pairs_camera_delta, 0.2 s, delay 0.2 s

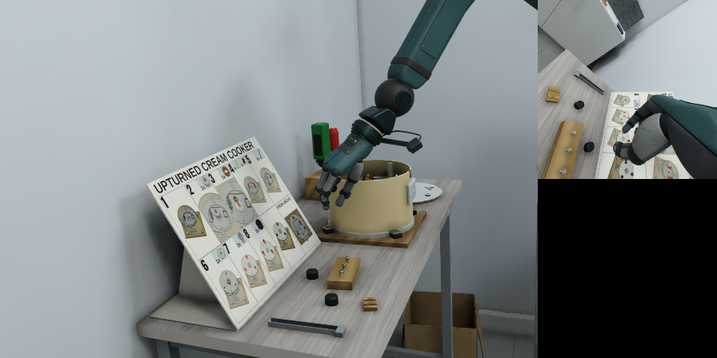R 127 46 1113, -18 87 45, -79 15 -60, 10, tips 16 29 123, 16 64 124, 6 43 74. Base. Camera 499, -10 -96 -25

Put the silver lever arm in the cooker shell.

position x=-25 y=+72 z=-69 rotation rx=+4.3 ry=-13.8 rz=+0.2 grip=+6 thumb thumb_x=-1 thumb_y=-4 thumb_z=+1 index index_x=-1 index_y=+5 index_z=+1 middle middle_x=+0 middle_y=+0 middle_z=+0 | base forward=+0 left=+0 turn_left=+0.0
